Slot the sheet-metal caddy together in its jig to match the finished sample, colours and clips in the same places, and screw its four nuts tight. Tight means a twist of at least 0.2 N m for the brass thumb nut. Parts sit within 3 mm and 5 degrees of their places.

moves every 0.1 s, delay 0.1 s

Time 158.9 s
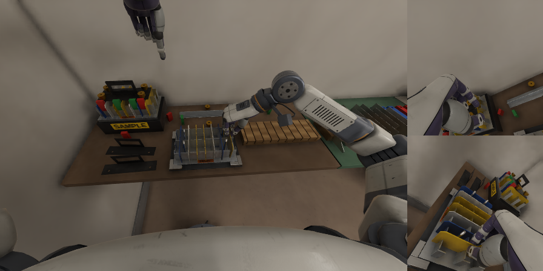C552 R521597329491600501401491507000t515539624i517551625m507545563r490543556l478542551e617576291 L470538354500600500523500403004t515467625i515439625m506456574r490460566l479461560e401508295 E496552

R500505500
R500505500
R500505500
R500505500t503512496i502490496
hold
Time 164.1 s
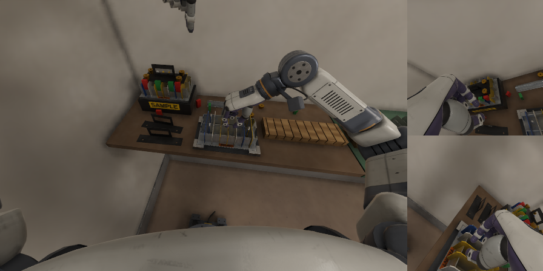C552 R521585329491600501401491507004t515533625i516560626m506544574r490540566l478539559e615572295 L490522355500600500523500403004t515467625i515439625m506456574r490460566l479461560e422499298 E496552

R471505517503501499500 L479493528500506500500
R461506523504501499500 L472491537500508500500
R453507527504502498500 L468489542500509500500
R451508528505502498500 L469488543500509500500
R449508529505502499500 L474490536500508500500e503504504
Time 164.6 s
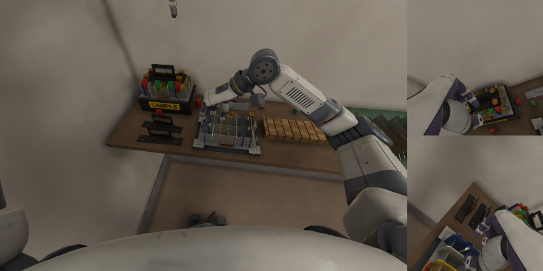C552 R503588340494600506401493509021t515522625i515572626m506544574r490540566l478539559e602574307 L477518372500600500510500401004t515467625i515439625m506456574r490460566l479461560e420503300 E496552

R450508529505502499500 L481493526501506500500
R449507529506502499500 L490496513
R450507528506502499500 L496499504501501500500
R449507529505502499500
R449508529505502499500
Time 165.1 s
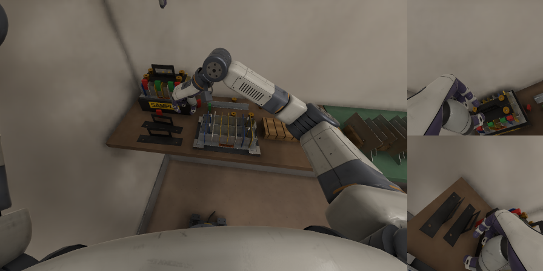C552 R477592356497599515401495511021t515521625i515572626m506544574r490540566l478539559e576574319 L470516381500600500503500400004t515467625i515439625m506456574r490460566l479461560e421505302 E496552

R450508529506502499500
R450509529506502499500
R451509529505502499500e448487503
R456512526505501499500e452484501
R469516518505501499500e468488499
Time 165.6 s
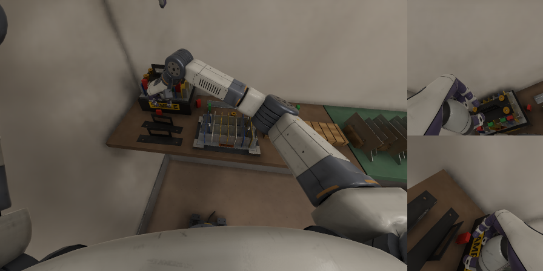C552 R451597371500598522401497514021t515521625i515572626m506544574r490540566l478539559e549569323 L470515381500600500503500400004t515467625i515439625m506456574r490460566l479461560e421505302 E496552

R483519510e484494499
R494513505502501500500e495499499
hold
hold
R500501500
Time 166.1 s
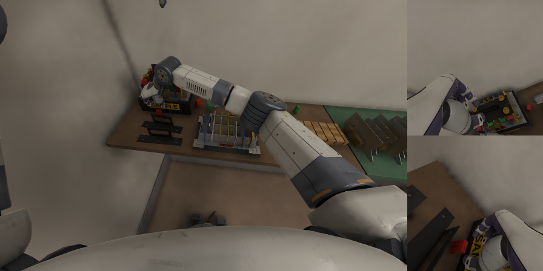C552 R444603375502597526401498515021t515521625i515572626m506544574r490540566l478539559e539566323 L470515381500600500503500400004t515467625i515439625m506456574r490460566l479461560e421505301 E496552

R500502500
R501507498500498501500e504497502
R501512497500496501500e507498501
R502515498e504501501
R500515499500498500500
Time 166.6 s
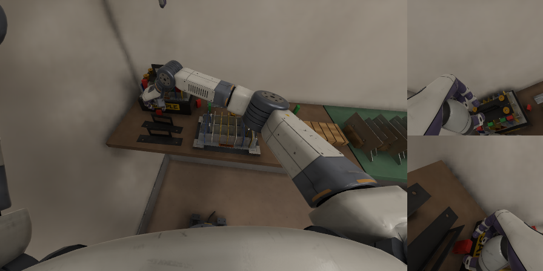C552 R445606374500597526401497512021t515521625i515572626m506544574r490540566l478539559e541565323 L470515381500600500503500400004t515467625i515439625m506456574r490460566l479461560e421505302 E496552

R500509500
Rt500507500i500494500
R500500500
Rt500506500i500494500
Rt500505500i500494500
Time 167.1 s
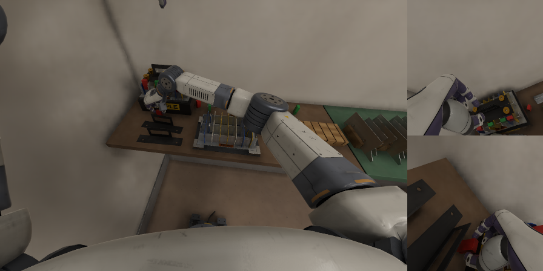C552 R445609374500597526401497511013t515527625i515567626m506544574r490540566l478539559e541567323 L470515381500600500503500400004t515467625i515439625m506456574r490460566l479461560e421505302 E496552

Rt500505500i500494500
Rt500501500i500498500
Rt501505498i501494498m500500499
Rt501509497i501490497m500500497r500500497l501500498
Rt501513496i502488496
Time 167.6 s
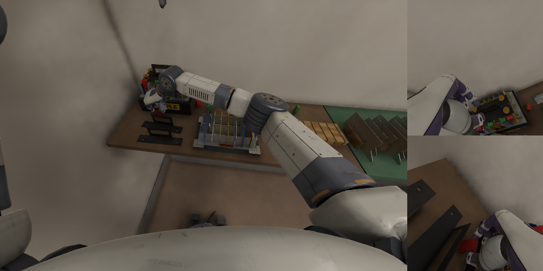C552 R445609374500597526401497511010t515529625i515564626m506544574r490540566l478539559e541567323 L470515381500600500503500400004t515467625i515439625m506456574r490460566l479461560e421505302 E496552

Rm500500497r500500497l501500497
R500498500t501513497i502488497m500500497r500500497
R500491500m500500497r500500497l500500498
R500480500m500500497r500500497l500500498
R500465500
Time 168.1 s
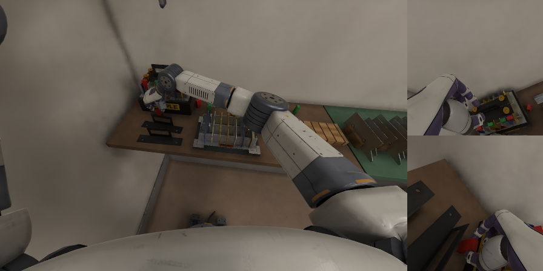C552 R445607374500597526401497511009t515530624i516564626m506544569r490540561l479540555e541566323 L470515381500600500503500400004t515467625i515439625m506456574r490460566l479461560e421505301 E496552

R501454499m500500497r500501497l500501498e503471503
R508450493e512467504
R519452487m500500497r500501498l500501498e523474504
R533467478e540486503
R544482471500501500500m500501497r499501498l500501498
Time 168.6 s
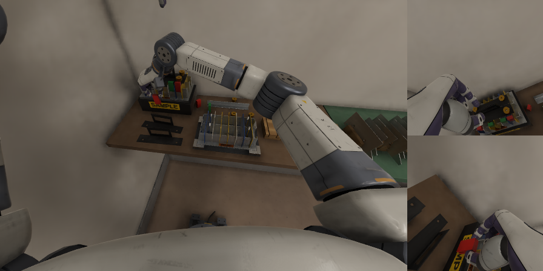C552 R450584370500596527401497511009t515530624i515564626m506544565r490541558l479541553e546553325 L470515381500600500503500400004t515467625i515439625m506456574r490460566l479461560e421505302 E496552

R550494467
R550499467499501500500
R550501466
R550502466
R550501466499501499500e552501483
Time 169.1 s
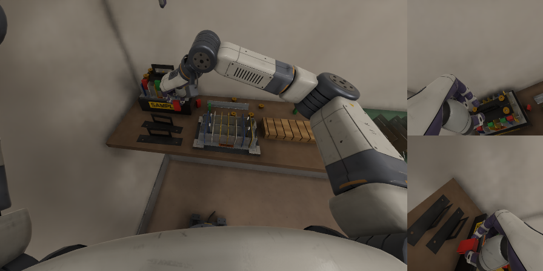C552 R475581353500596527401496512009t515530624i515564626m506545563r490542556l478542551e574554323 L470515381500600500503500400004t515467625i515439625m506456574r490460566l479461560e421505301 E496552

R550502467e550499479
R549504467
R545507469499500500500
R532514477 L500501500
R519517487499501500500
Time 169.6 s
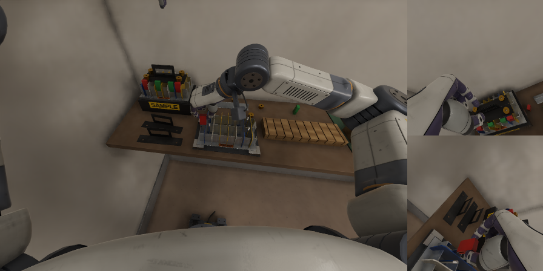C552 R500583336500596527401497513009t515530624i515564626m506545563r490542556l478542551e600555311 L470516381500600500503500400004t515467625i515439625m506456574r490460566l479461560e421505302 E496552

R508514495
R503506499
hold
hold
hold
R500502500499500499500
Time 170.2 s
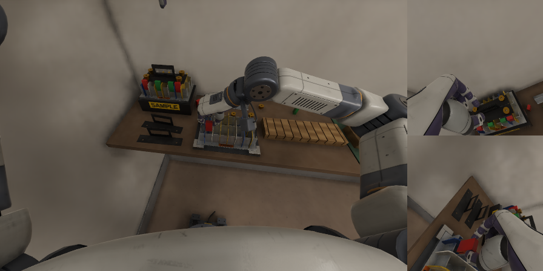C552 R503588334501597526401497514009t515530624i515564626m506545563r490542556l478542551e606558307 L470516381500600500503500400004t515467625i515439625m506456574r490460566l479461560e421505302 E496552

R499504500499501498500
R499505500
R500505500
R501505500
R501506500
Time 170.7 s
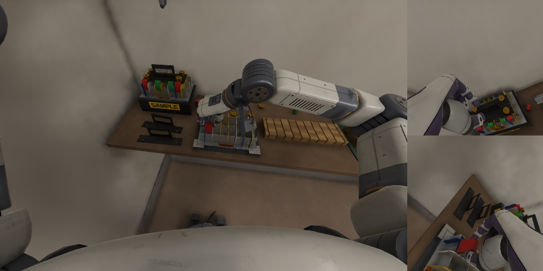C552 R503590334503597525401499515009t515530624i515564626m506545563r490542556l478542551e605558308 L470516381500600500503500400004t515467625i515439625m506456574r490460566l479461560e421505302 E496552

R500506500
R500506500
R500505500
R500505500
R500506500
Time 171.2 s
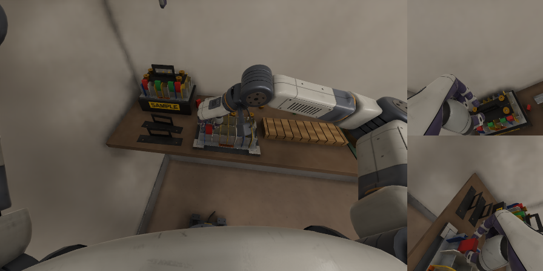C552 R503593334503597525401499515009t515530624i515564626m506545563r490542556l478542551e606560307 L470516381500600500503500400004t515467625i515439625m506456574r490460566l479461560e421505302 E496552

R500506500
R500506500
R500505500
R500505500
R500505500
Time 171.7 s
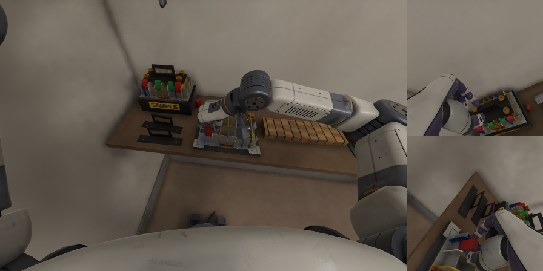C552 R503596334502597525401499515009t515530624i515564626m506545563r490542556l478542551e606562307 L470516381500600500503500400004t515467625i515439625m506456574r490460566l479461560e421505302 E496552

R500506500
R500506500
R500500500
hold
hold
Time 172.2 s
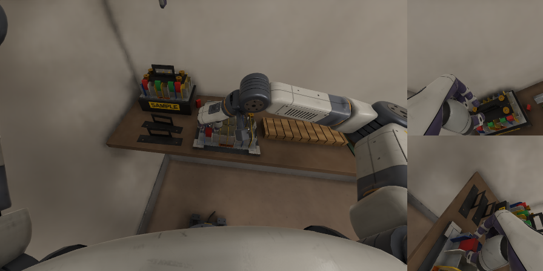C552 R503597334502597525401498515009t515530625i515564626m506545563r490542556l478542551e606563307 L470515381500600500503500400004t515467625i515439625m506456574r490460566l479461560e421505302 E496552

hold
hold
hold
Rt501511497i501489496r500501500
Rt501505499i501495499
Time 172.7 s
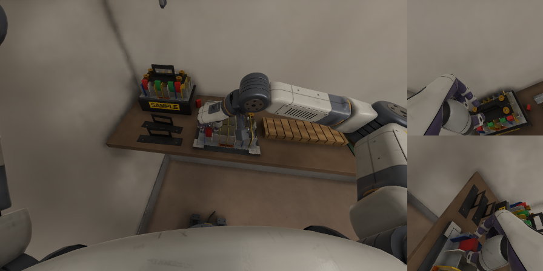C552 R503597334502597525401499515009t515530625i515564626m506545563r490542556l478542551e606562307 L470515381500600500503500400004t515467625i515439625m506456574r490460566l479461560e421505302 E496552

Rt500499500i500501500r500499500
Rt500497500i500503500r500499500
Rt500496500i500505500
Rt500496500
Rt500498500
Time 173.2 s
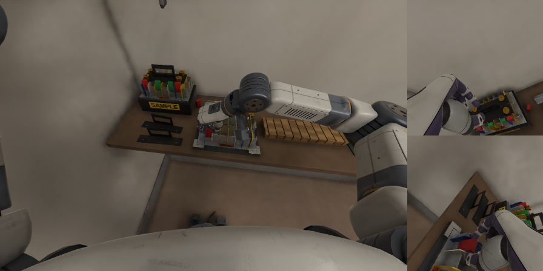C552 R503597334502597525401499515015t515526625i515568626m506545563r490541556l478542551e606562307 L470516381500600500503500400004t515467625i515439625m506456574r490460566l479461560e421505302 E496552

Rm500499505r500498502l500499504
Rm500498507r500499506l500499503 Lt500503500i500498500
R500494500i500499500m500499508l501498506 L502506501500502501500t500512500i500489500
R501486500m500499504r500500504l500499503 L504514502500504502500
R511479500499502500500m500499503r500500502l500500503 L507527504500507504500
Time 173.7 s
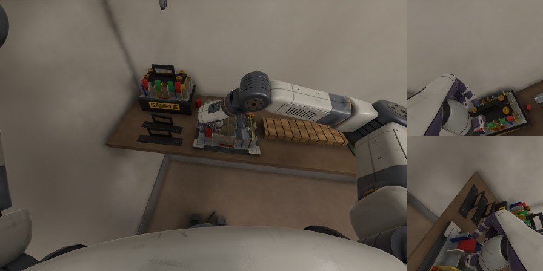C552 R503595334502597525401499515016t515525625i515569626m506543570r490540562l478540556e606562307 L471517382499600500501500400014t515473625i516433625m506456574r490460566l479461560e421505302 E496552

R525475500497506500500m500500502r500500502l500500502 L511538507501511506500
R539477499496509501500m500500502r500500502 L514547508501514507500
R549481499496511501500m500501502r500500502 L516552508501516508500e494521510
R553484498496512501500r500500502l501500501 L516554508502516509500e495521509
R554484499495512501500 L516555507503516509500e497523510
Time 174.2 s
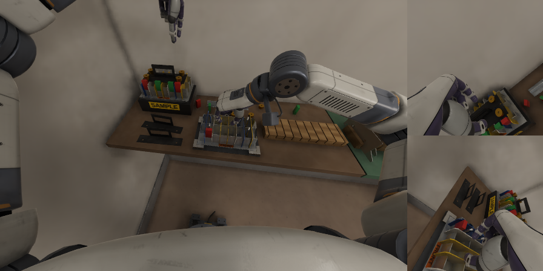C552 R521584333504598520404499528016t515525625i515569626m507543573r490540565l478539558e616557297 L477539385487599503479501402022t515479625i516428625m506456574r490460566l479461560e418514306 E496552

R554485499495511501500m500500501 L515556508503516508500e498525510
R554485499496511501500 L515556508504516508500e499525509
R554485499496512501500 L515555508504517507500e500525509
R554484499496512501500 L516555507505517507500e502526509
R554484499496512502500 L515555507505516507500e503526508
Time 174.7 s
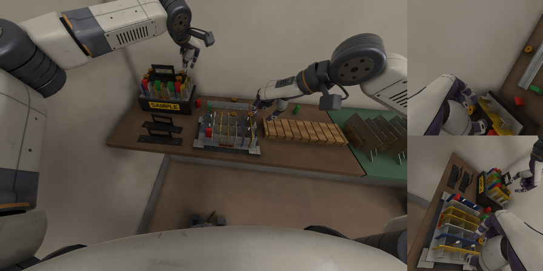C552 R549576332505599511412499548016t515525625i515569626m507543574r490540566l479540559e631553274 L484568390476596515451501413022t515479625i516428625m506456574r490460566l479461560e417527311 E496552

R554485498496512502500 L515556507505516507500e505527508
R553485499496512502500 L514553507506516506500e504527507
R554485499496512502500 L512553506506516506500e503526505
R553485499496511502500 L509546504506513505500
R551485498496511502500 L505536502504510503500
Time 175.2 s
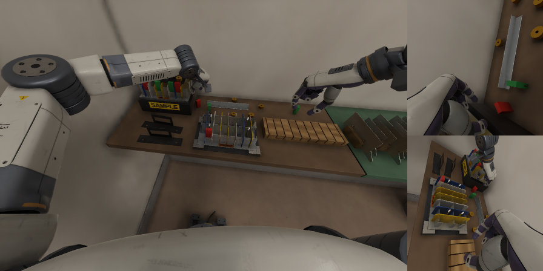C552 R577568331502600504425499566016t515525625i515569626m507543574r490540566l479540559e638550254 L491596394471590533428502431022t515479625i516428625m506456574r490460566l479461560e420540315 E496552

R543488499497509502500 L502520500502505501500
R533491499498507501500 L499508500501502500500
R519495499499504500500
hold
hold
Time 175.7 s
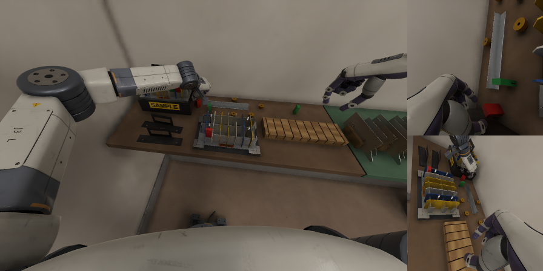C552 R594563330499600500434500575016t515525625i515569626m507543574r490540566l479540559e638549245 L492603394472588537423503436022t515479625i516428625m506456574r490460566l479461560e419546316 E496552

hold
hold
L500506500
L500512500501499500500
L500516499
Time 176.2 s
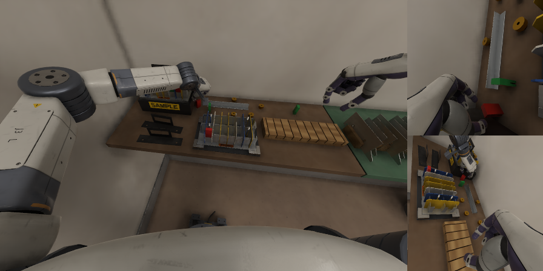C552 R594563330500600500434500575016t515525625i515569626m507543574r490540566l479540559e638549245 L492605394472588537423503436022t515479625i516428625m506456574r490460566l479461560e419546316 E496552

L500514499
L500508500
L500503500t500494500i499504500
hold
Lt500494500i500505500
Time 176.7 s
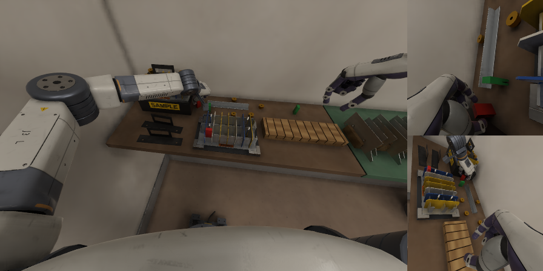C552 R594563330500600500434500575016t515525625i515569626m507543574r490540566l479540559e638549245 L492609394472588538424503435018t515476625i515430625m506456574r490460566l479461560e420550316 E496552

Lt500495500i500505500
Lt500495500i500505500
Lt500496500i500505500
Lt500499499i500502499
Lt500495498i501507498m500500499r500500499l500499499
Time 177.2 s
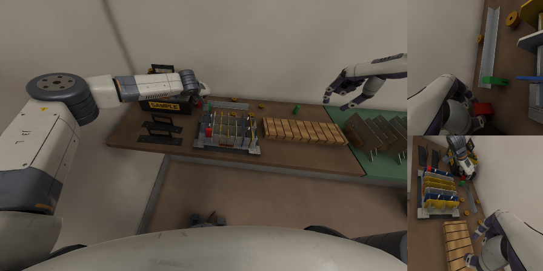C552 R594563330500600500434500575016t515525625i515569626m507543574r490540566l479540559e638549245 L492609394472588538424503435010t515471625i515434626m506456574r490460566l479461560e420550316 E496552

Lt501490497i502510497m500500497r500500497l500500497
Lt501488497i502511497l501500497
Lm500500497r500500497l501500497
Lm500500497r500500497l501499497
L500498500m500500497r500500497
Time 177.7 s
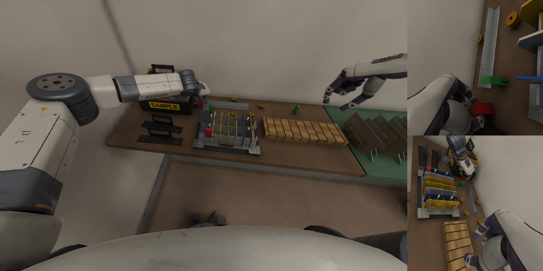C552 R594563330500600500434500575016t515525625i515569626m507543574r490540566l479540559e638549245 L492609394472588538424503435009t515470624i516436625m506456571r490460563l479461556e420550316 E496552

L500491500m500500497r500500497l500500498
L500481500m500500497r500500497l500500498
L500466500e500479499
L501454499m500500497r500499497l500499498e500473498
L506449492499503501500e499471496
